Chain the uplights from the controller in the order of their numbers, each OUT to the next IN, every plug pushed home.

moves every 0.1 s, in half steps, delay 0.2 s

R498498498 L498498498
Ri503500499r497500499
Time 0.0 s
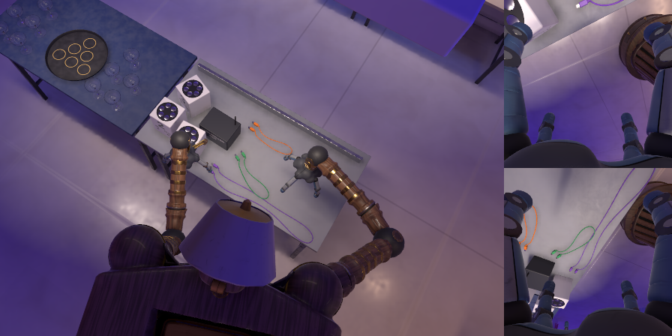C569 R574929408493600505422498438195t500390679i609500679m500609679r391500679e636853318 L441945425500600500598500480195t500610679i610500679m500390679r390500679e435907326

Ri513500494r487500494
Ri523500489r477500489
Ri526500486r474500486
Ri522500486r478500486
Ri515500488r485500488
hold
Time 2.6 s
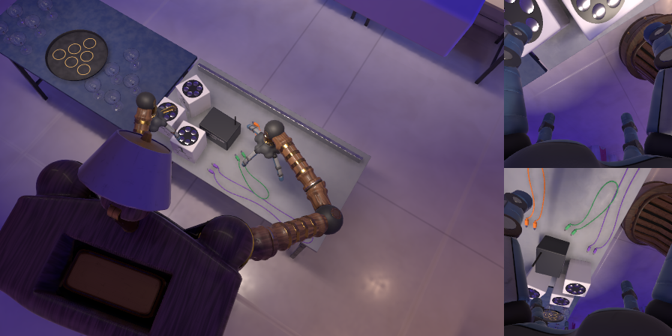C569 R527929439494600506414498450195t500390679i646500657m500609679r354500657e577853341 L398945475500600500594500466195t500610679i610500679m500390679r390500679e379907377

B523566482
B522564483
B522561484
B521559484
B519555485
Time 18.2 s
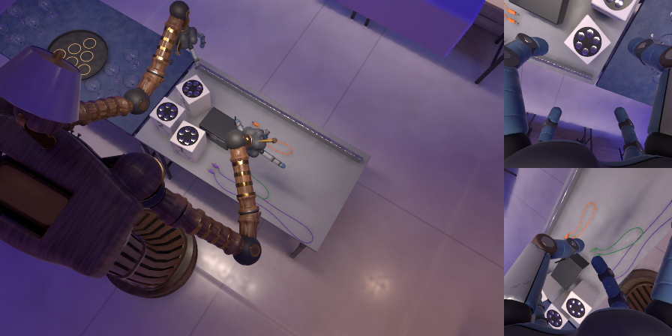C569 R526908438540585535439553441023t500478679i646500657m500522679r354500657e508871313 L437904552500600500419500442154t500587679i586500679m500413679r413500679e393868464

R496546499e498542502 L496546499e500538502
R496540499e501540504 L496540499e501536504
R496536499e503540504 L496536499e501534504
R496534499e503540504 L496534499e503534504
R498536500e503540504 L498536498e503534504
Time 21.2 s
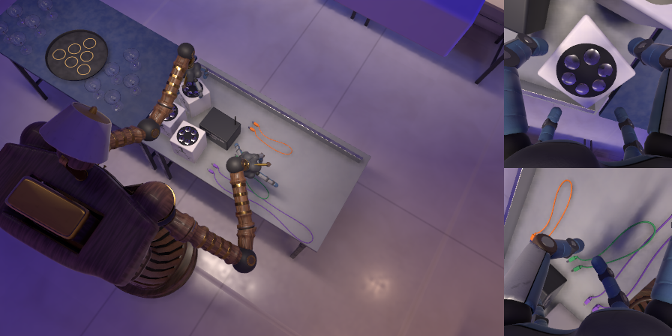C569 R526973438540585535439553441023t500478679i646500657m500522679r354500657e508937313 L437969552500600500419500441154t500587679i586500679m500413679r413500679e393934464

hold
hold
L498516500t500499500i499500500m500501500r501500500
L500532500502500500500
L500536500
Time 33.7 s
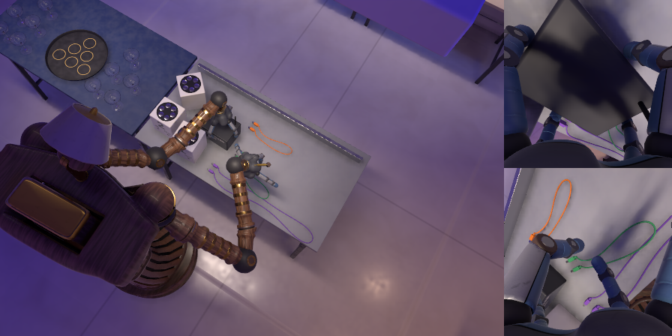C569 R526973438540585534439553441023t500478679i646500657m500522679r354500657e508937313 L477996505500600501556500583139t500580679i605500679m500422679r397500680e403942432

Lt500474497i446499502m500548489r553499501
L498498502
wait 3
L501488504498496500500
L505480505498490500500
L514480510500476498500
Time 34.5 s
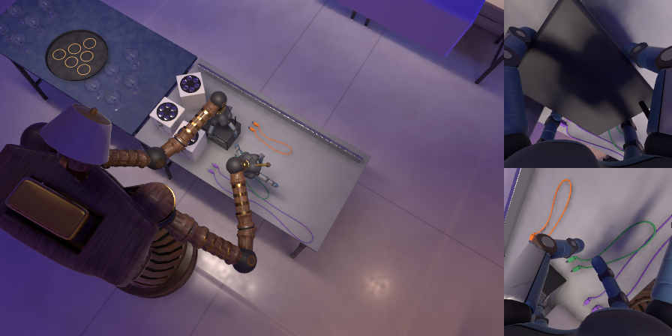C569 R526973438540585534439553441023t500478679i646500657m500522679r354500657e508937313 L476996504500600500555500583133t500578679i602501680m500425679r399501680e403942432

L520480513500464498500
L523480516500456500500e531450517
L523480516500456498500
L519482515500464498500
L512486512502474500500
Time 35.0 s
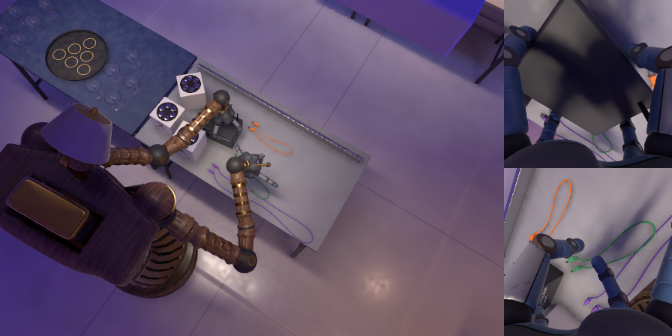C569 R526973438540585534439553441023t500478679i646500657m500522679r354500657e508937313 L481996506500600499532501595133t500577679i602502680m502424679r400499680e407935434

L501492508500488498500
L497496507500498498500t500482499i460499505m499537494r539501504
Lt500494500i487500503m500513499r513500503
L497498509t500501500i501501500m501500500r500499500
Lt500501500i501501500m501499500r499499500
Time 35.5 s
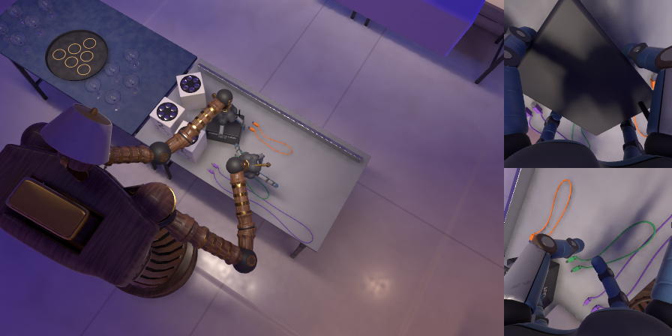C569 R526973438540585534439553441023t500478679i646500657m500522679r354500657e508937313 L483996507500600500521500598133t500577679i602501680m500424679r399500680e408933435

Lt500503500i501502500m501500500r499500500
Lt500503500i502502500m501500500r499501500
Lt500509500i503501500m500496500r496501500
Lt500519500i504499500m500484500r495502500
Lt500524500m500471499r495502500
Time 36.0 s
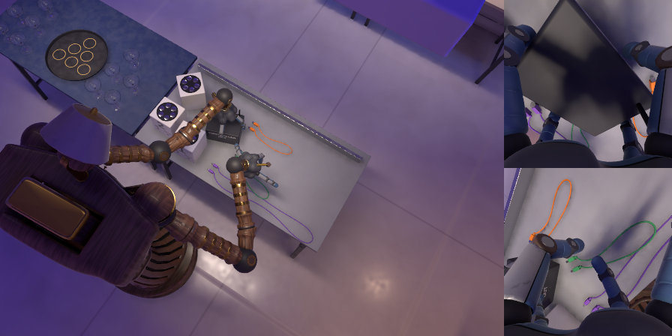C569 R526974438540585534439553441023t500478679i646500657m500522679r354500657e509937313 L483996508500600500520500598143t500581680i606502679m501418679r396498679e408933436

L496498499t500517500m499473499r498501500
Lt500508500m499486499
Lt500505499m499498500
Lt500504499m500502501
hold
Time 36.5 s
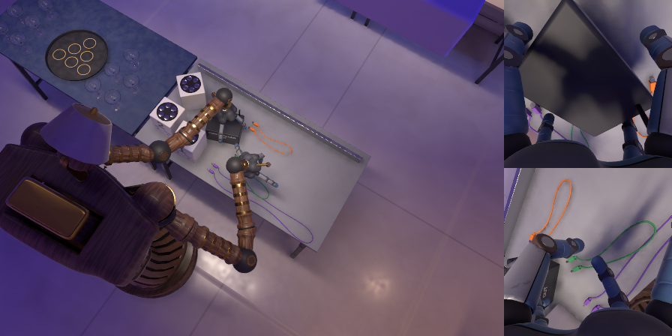C569 R526974438540585534439553441023t500478679i646500657m500522679r354500657e508937313 L483996509500600500520500598195t500606680i609501679m500388678r390500679e408933436

L496494499i500499500
L496482499
L498470498
L498462498
L496460499
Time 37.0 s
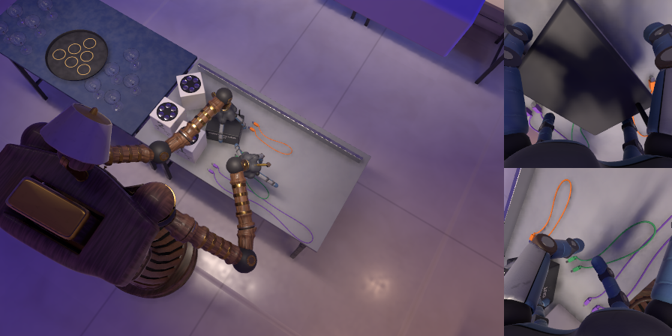C569 R526974438540585534439553441023t500478679i646500657m500522679r354500657e508937313 L483994508500600500520500598195t500610679i609500679m500390679r391500679e408933435

L496464501
L498470500
L498482498
hold
hold
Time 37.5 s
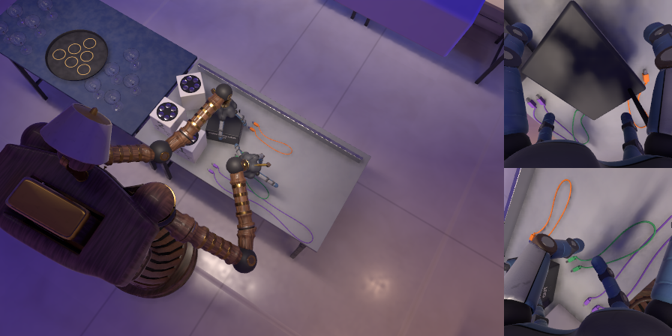C569 R526973438540585534439553441023t500478679i646500657m500522679r354500657e508937313 L483985508501600500520500598195t500610679i609500679m500390679r391500679e410931435

hold
L496480501t500494500i495500500m500506500r505500500
L496458501t500488500i489500500m500512500r511500500e512478502
L498438498t500488500i489500500m500511500r511500500e516470501
L497428496t500491500i490500499m500511499r510500499e517468505
L498424498t500494500i489500499m500511499r510500499e517466507
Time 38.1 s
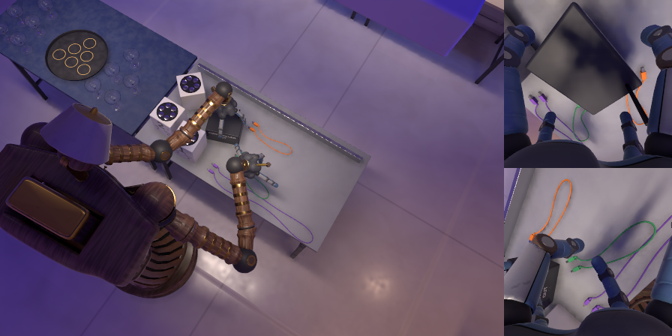C569 R526973438540585534439553441023t500478679i646500657m500522679r354500657e508937313 L483979509501600500520500598182t500601679i601500679m500399679r399500680e411928435

L496428501t500496500i489500500m500511500r510500500e516466510
L496444499t500495500i488500500m500512500r511500500e514470510
L498460498t500493500i487500500m500513500r512500500
L498480498t500492500i488500500m500512500r511500500
Lt500492500i488500500m500512500r511500500
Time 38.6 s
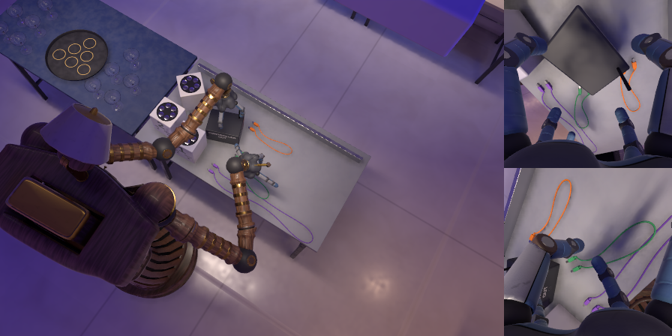C569 R526974438540585534439553441023t500478679i646500657m500522679r354500657e508937313 L483961508501600500520500598155t500590679i584500679m500416679r415500679e415922435

Lt500492500i488500500m500512500r512500500
Lt500491500i488500500m500512500r512500500
Lt500490500i488500500m500512500r512500500
Lt500490500i488500500m500512500r512500500 B500500502
Lt500490500i488500500m500512500r512500500 B498499512
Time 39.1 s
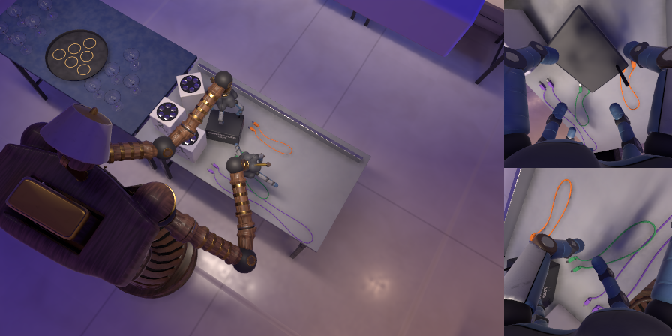C569 R526974438540585534439553441023t500478679i646500657m500522679r354500657e508937313 L483960508500600500520500598123t500577679i566500679m500434679r432500679e415921436

Lt500488500i488500500m500512500r512500500 B496498528
L494496501500500500500t500488500i488500500m500512500r512500500 B495497545
Lt500488500i488500500m500512500r513500500 B494497555
Lt500488500i488500500m500512500r513500500 B493497559
Lt500487500i488500500m500512500r513500500 B493497555
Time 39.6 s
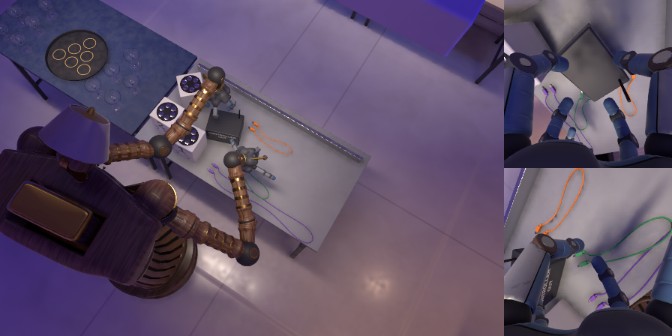C569 R517973453536585539445553435023t500478679i646500657m500522679r354500657e513937330 L467960518500600500510500600088t500559679i548500679m500452679r450500679e405921440

Lt500487500i488500500m500512500r513500500 B494497544
Lt500487500i487500500m500512500r513500500 B496498528
L501498496t500487500i494500500m500506500r506500500
Lt500487500i494500500m500506500r506500500
Lt500498499i496500498m500504498r505500498
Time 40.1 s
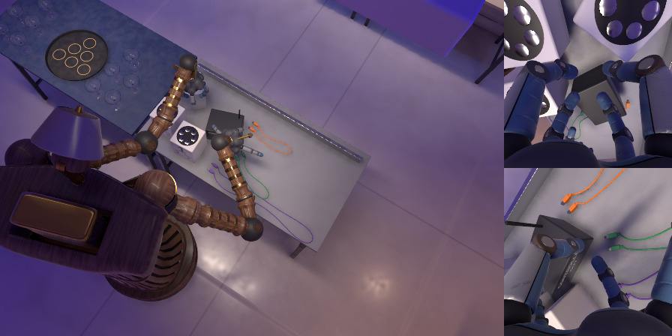C569 R500973473530585543456553427023t500478679i646500657m500522679r354500657e516937348 L441960530500600500493501600050t500539679i531500679m500469679r469500680e394921442

Lt500492496i483500493m500517493r517500493
Lt500496500i499500500m500501500r501500500
Lt500490497i490500496m500510496r510500496
Lt500484492i481500488m500519488r520500488
Lt500501501i506500502m500494502r495500502
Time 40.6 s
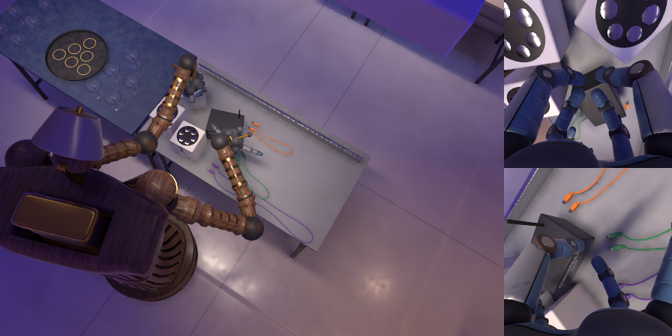C569 R501973473530585544456553427023t500478679i646500657m500522679r354500657e516937348 L441960530500600500494500600028t500527678i521500676m500479676r479500677e394921442

hold
hold
R493514493491502508500
R490532488480504515500 Li502500501m500498501
R485548480471506523500
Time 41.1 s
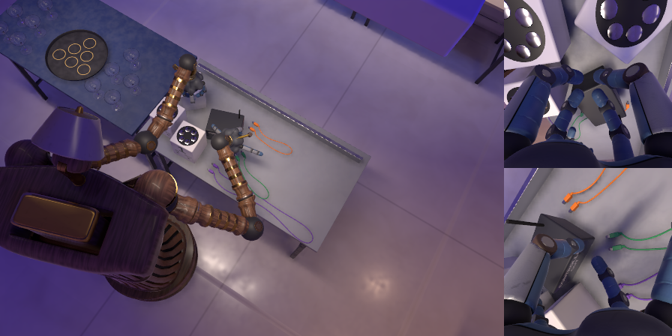C569 R501974473529586543455552427023t500478679i646500657m500522679r354500657e516937348 L441960530500600500494500600032t500527678i526500678m500474678r475500678e394921442

R482560475466508528500
R482566475463508531500 Lr499500500
R484570478462508529500
R488570490471506521500e489520544
R491566497480504514500
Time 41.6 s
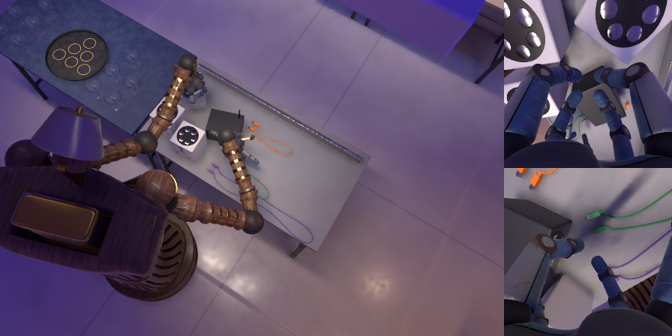C569 R496991466509599513442516420024t500478679i646500657m500522679r354500657e516938359 L441960530500600500494500600034t500527679i527500679m500473679r474500679e394921442

R494554499489502508500
R498540498
R498520498
hold
R498498500
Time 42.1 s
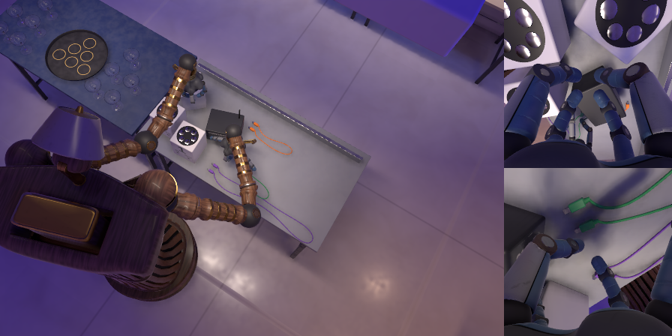C569 R495999465499600499439499420024t500478679i646500657m500522679r354500657e513943363 L441960530500600500494500600034t500527679i527500679m500473679r473500679e394921442

hold
hold
hold
L496494501502500500500
L495490505504498499500
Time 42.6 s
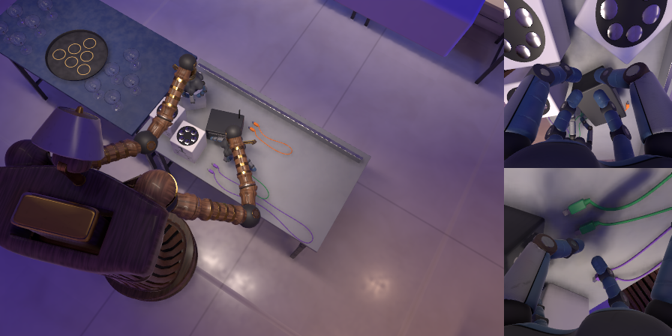C569 R495999465500600500439500420024t500478679i646500657m500522679r354500657e513943363 L441960530500600500494500600034t500527679i527500679m500473679r473500679e394921442

L495488507506498499500
L496486511506498499500e493498509
L494482513508496499500e490502514
L493478517510496498500e490502512
L495476517512496498500e492502512
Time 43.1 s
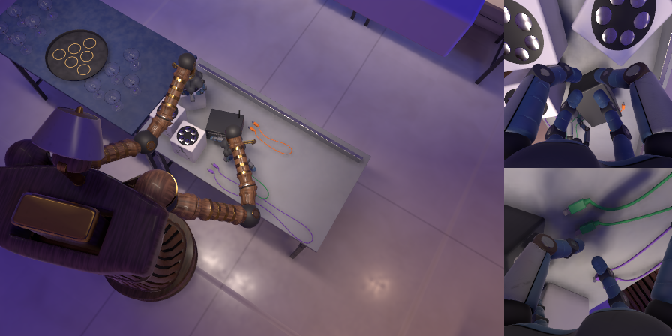C569 R495999465500600500439500420024t500478679i646500657m500522679r354500657e513943363 L441957533500600505491495599034t500527679i527500679m500473679r473500679e393922443

L497472517514494498500e490504512
L497470519516496497500e488506512
L497466521518496497500e488506514
L499464518518496497500e488508512
L500462514517496495500e486510513
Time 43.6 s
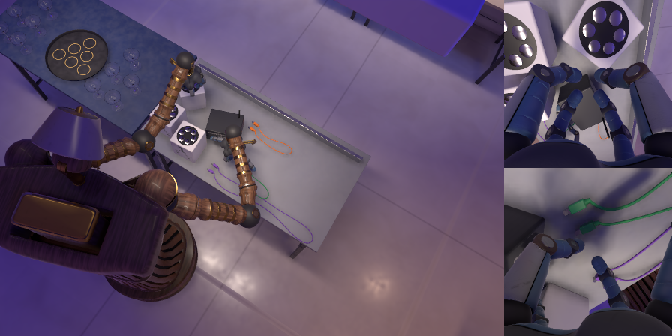C569 R495999465500600500439500420024t500478679i646500657m500522679r354500657e513942363 L440949539501598519487481597034t500527679i527500679m500473679r473500679e390924445

L504460512519496495500e484510513
L508458509521498494500e484512513
L511458504521500494500e482514513
L516460497519500493500e482514513
L519460495519500491500e480512514
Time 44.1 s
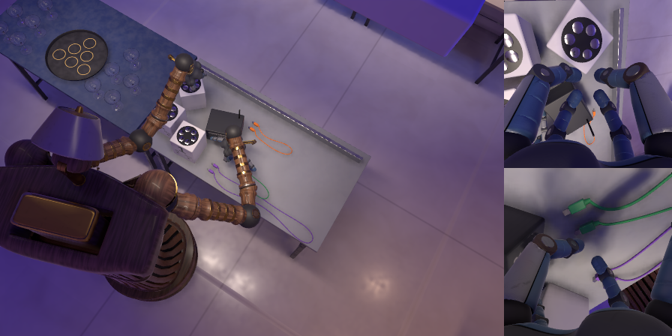C569 R495999465500600500439500420024t500478679i646500657m500522679r354500657e513943363 L443938543504593537484464592034t500527679i527500679m500473679r473500679e385929447

L525460490521502490500e480514514
L528460485520502488500e478514516
L533460478515502483500e477510520
L539458477513502480500e474506525
L541460477510502476500e471502531
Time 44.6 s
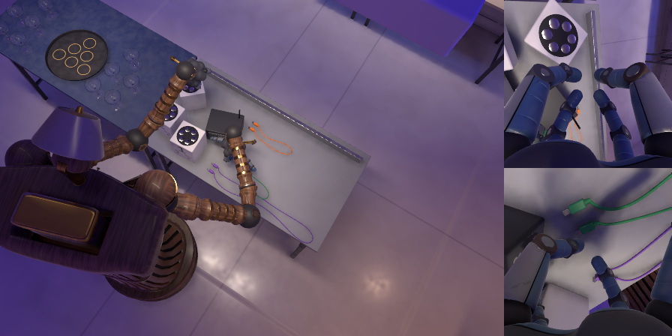C569 R495999465500600500439500420024t500478679i646500657m500522679r354500657e513943363 L451927541513583554480449584034t500527679i527500679m500473679r473500679e379933451

L542460475505502471500e467498536
L544462472500502465500e466494540
L541466469494502464500e463490545
L537472467490502467500e460486549
L532478470491502471500e458484550
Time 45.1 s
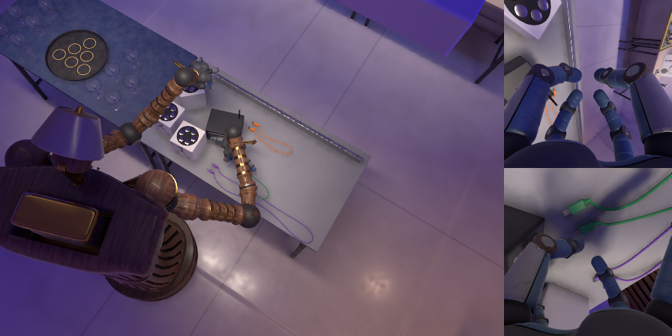C569 R495999465500600500439500420024t500478679i646500657m500522679r354500657e513943363 L465917534534574558467452581034t500527679i527500679m500473679r473500679e369933461

L524486474494504477500e455486546
L517492479501506482500e454490540
L510496488512508488500e453494536
L507498495521510494500e455496532
L504500501530512499500e456496528
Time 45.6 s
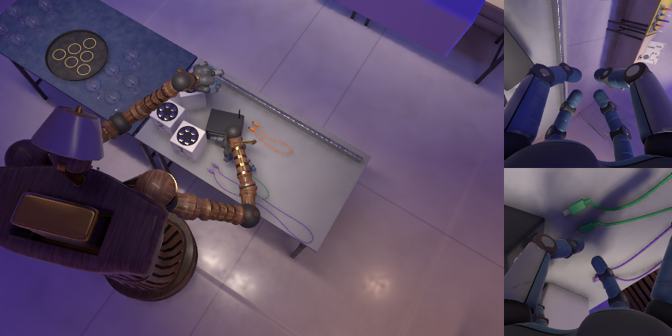C569 R495999465500600500439500420024t500478679i646500657m500522679r354500657e513943363 L473914528549565558461457582034t500527679i527500679m500473679r473500679e357931472

L505498503539514504500e457500523
L502500502544516507500e459502521
L501502496546518510500e458504517
L500504488547520512500e458506515
L498510478545520513500e456508514
